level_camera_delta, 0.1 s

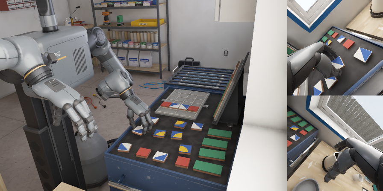R -204 326 544, 0 100 0, 90 0 -45, 96, tips 17 -13 122, 29 106 123, 6 107 125, -18 107 121. L -56 550 867, 2 100 -1, -80 3 59, 40, tips 17 -18 123, 26 -75 125, 6 -75 124, -13 -40 61. Base. Camera 597, -3 42 91, 100 7 0

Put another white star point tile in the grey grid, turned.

R500500501t500500500 L527487522498517499485t500493499i500504500m500504499r500500498 B500500500
